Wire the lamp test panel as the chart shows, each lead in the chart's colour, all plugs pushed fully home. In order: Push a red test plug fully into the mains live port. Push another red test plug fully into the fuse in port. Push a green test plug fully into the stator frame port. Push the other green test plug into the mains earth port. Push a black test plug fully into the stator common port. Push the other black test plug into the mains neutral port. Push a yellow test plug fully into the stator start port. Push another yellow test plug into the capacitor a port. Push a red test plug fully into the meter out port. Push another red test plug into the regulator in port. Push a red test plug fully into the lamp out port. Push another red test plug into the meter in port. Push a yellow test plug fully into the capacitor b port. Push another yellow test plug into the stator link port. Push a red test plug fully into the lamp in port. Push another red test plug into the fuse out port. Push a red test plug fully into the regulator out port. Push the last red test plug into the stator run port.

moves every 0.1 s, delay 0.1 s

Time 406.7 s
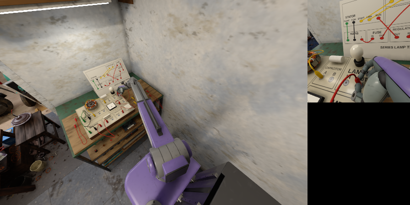C549 R411683436454568443435518574000t517536605i520559604m507533570r492529564l482531556e463642423 E458550

Rt499493500i498506501m500500505r500500503l501500504
Rt500495499i498506501m500502509r500501505
Rt500499499i499503501m500502509r500501505l500500509
Rm499503509
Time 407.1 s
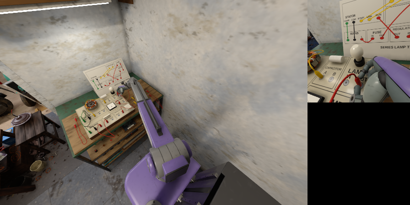C549 R411683436454568443435518574004t517530605i518564605m507533575r492529568l483531559e463642423 E458550

Rm499502505r500501503l500501508
Rm500501503r500501503
Rm500501503r500501503l500502505
Rr499501503l500501502
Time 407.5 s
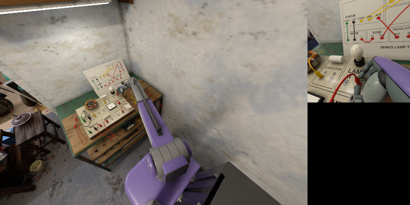C549 R411683436454568443435518574005t517531604i518565605m506535582r492530573l482531566e463642423 E458550

Rr499500502l500501502
R500497499502500502500m500500502r500500502
R499494499505500506500l501500502
R498492498507500509500r500500501
R498492498508500510500
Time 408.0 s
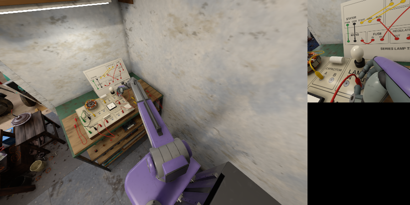C549 R411683436453568444435516574005t517531604i518565605m506536586r491531578l482532570e464642422 E458550

R499494498507500508500
R500496498
hold
hold
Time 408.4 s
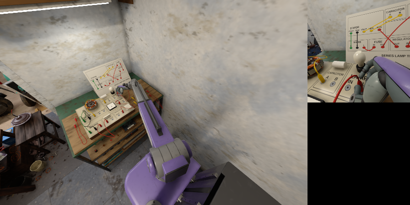C549 R410680436445567451434500575005t517531604i518565605m506536586r491531579l482532571e466644419 E458550

Rt500503500i500496499
Rt500505500i500495499
Ri500495499
Ri501495499
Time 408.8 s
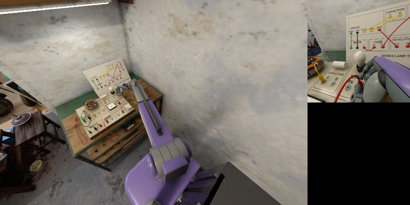C549 R410680436445567451434501575001t517533604i518562605m506536586r491531579l482532571e466644418 E458550

Ri501495499
Rt500497500i501495499
Rt501502497i501496497m500500499r500500498l500500499
Rt501508495i501494495m500498496r500499496l501499497
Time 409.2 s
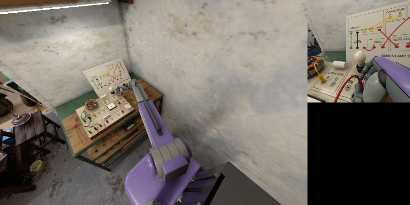C549 R410680436445567451434501575000t517534604i519556604m506536586r491531579l482532571e466644418 E458550

Rt501511494i501493495l502499496
Rm500498496r500499496l502500496
R501499500t501509496i502492496m500498496r500499496l502500496
Rt500507497i501493497m500499496r500499496l501499496
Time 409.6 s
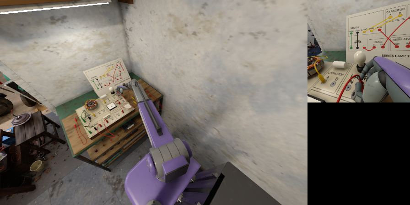C549 R410680436445567451434501575000t518537603i519556603m506534582r492530575l483531567e466644418 E458550

Ri501492495m500499496r500499496l501499496
Rt500508496i500491495m500499496r500499496l501499496
Ri502490494m500499496r500499496l501500497
Rt501512493i503488492m500499496r500499496
